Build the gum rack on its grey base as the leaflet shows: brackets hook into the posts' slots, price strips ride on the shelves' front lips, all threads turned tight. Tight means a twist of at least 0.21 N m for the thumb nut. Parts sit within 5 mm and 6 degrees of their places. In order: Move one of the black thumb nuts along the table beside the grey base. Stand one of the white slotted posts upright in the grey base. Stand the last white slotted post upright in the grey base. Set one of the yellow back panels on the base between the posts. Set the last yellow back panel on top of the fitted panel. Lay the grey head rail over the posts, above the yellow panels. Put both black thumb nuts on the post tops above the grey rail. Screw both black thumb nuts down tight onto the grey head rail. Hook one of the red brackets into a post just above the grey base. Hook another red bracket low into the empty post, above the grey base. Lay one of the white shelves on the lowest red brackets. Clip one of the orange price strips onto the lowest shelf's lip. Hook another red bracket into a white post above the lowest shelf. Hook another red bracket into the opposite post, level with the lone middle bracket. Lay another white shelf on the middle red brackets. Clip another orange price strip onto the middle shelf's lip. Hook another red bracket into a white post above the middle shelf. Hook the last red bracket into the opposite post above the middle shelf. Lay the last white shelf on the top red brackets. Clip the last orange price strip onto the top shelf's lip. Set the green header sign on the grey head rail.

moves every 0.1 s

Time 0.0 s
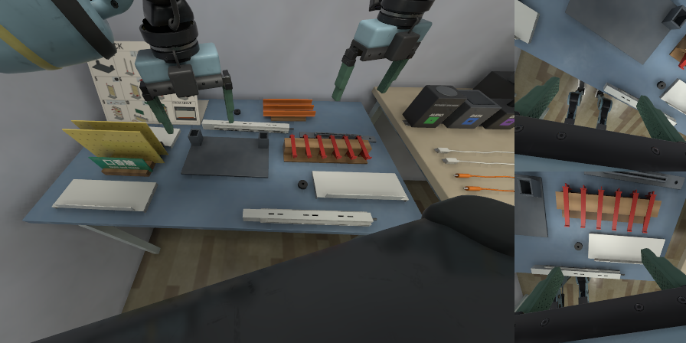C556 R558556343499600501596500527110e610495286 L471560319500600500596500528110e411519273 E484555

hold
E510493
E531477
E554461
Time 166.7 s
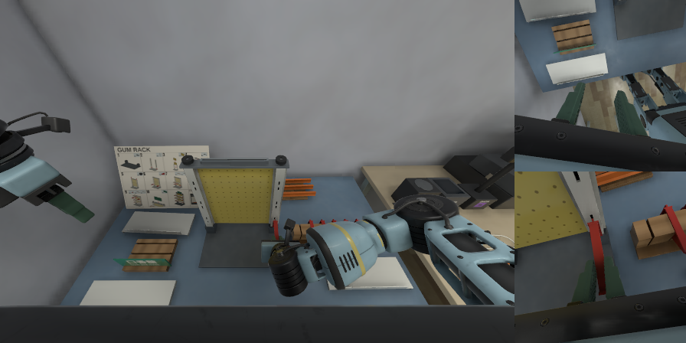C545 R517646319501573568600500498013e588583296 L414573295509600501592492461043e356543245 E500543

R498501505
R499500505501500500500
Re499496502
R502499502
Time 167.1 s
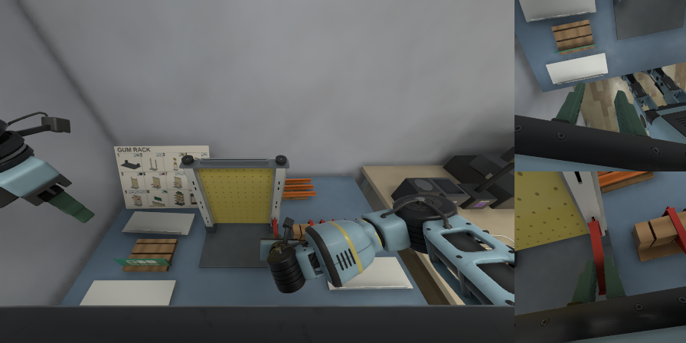C545 R516646320501573568600500498013e587582297 L414573295509600501592492461043e356543245 E500543

hold
R503500502
hold
R502500500
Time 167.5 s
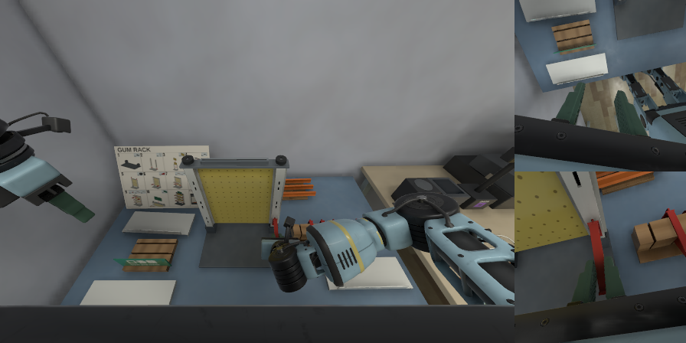C545 R517646321500572569600501499013e588582296 L414573295509600501592492461043e356543245 E500543

R501500501
R499500502
hold
hold
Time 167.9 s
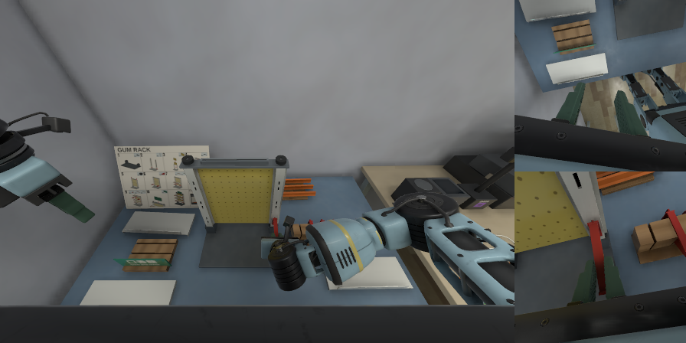C545 R517646321501573569600500498013e588582297 L414573295509600501592492461043e356543245 E500543

hold
R500499502
R500499504
R500502504
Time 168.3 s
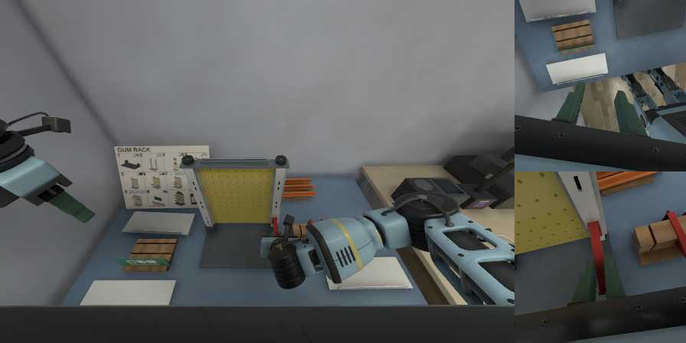C545 R517646322501573569600500498013e588582297 L414573295509600501592492461043e356543245 E500543

R500505502
R500505501
R500505500
R500503499
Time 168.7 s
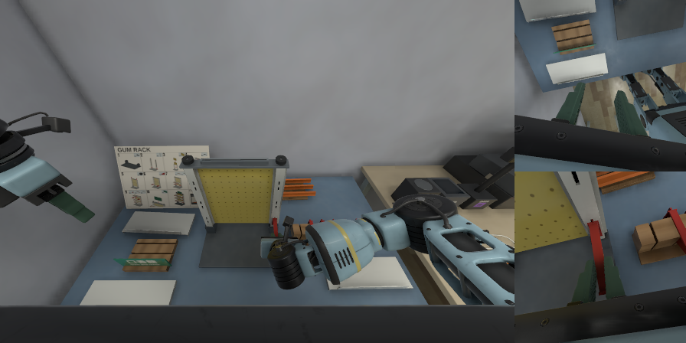C545 R517648322501573569600500498013e588583296 L414573295509600501592492461043e356543245 E500543

R500500498
hold
R500500498
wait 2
R500500498499500500519
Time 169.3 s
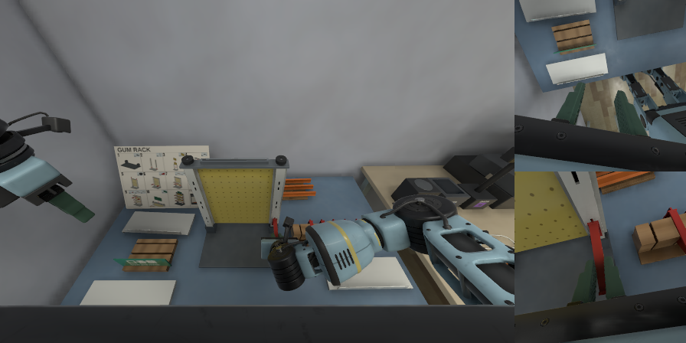C545 R517648322501572569600500498013e588583296 L414573295509600501592492461043e356543245 E500543

hold
hold
hold
R500493498
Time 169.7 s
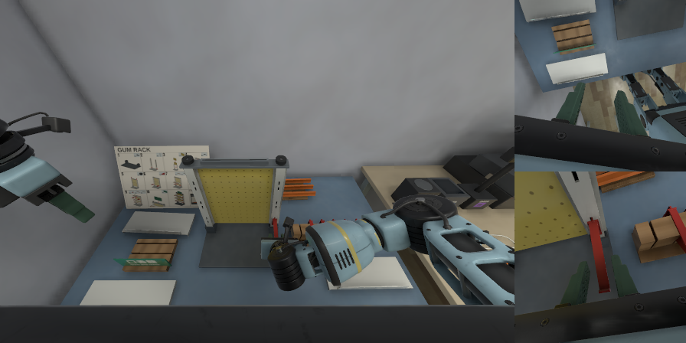C545 R517648321501573568600500498032e588583296 L414573295509600501592492461043e356543245 E500543

R500482495e501492504
R507477495e508487503
R518480497e520486499
R530489503501500501500e532485492
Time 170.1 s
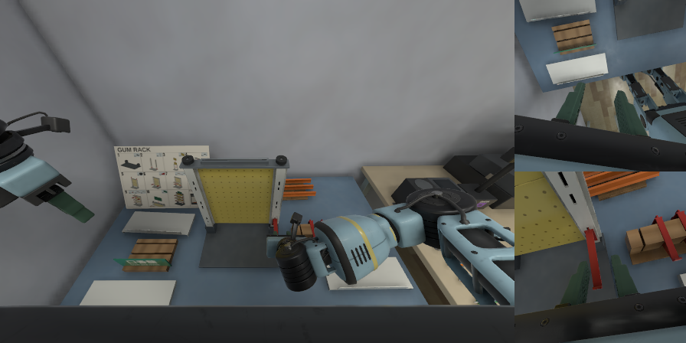C545 R522639319500573569600501499032e593578296 L414573295509600501592492461043e356543245 E500543

R541502509e541487485
R546510513500499501500e544488480
R546517513e541491478
R545519513500499500500e535492477
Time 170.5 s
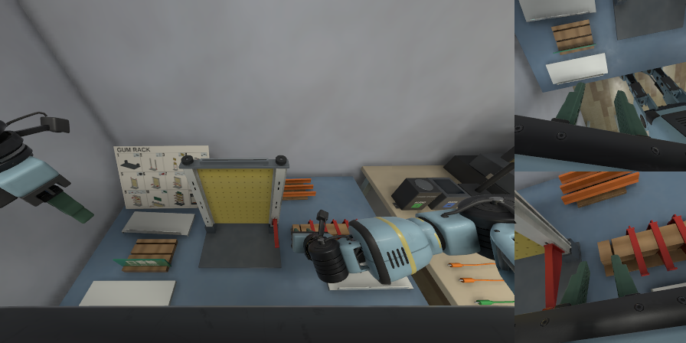C545 R541644325499573569600502499032e610573288 L414573295509600501592492461043e356543245 E500543

R544519513e531492476
R539519510500499500500e524495479
R528519505500499499500
R517514502
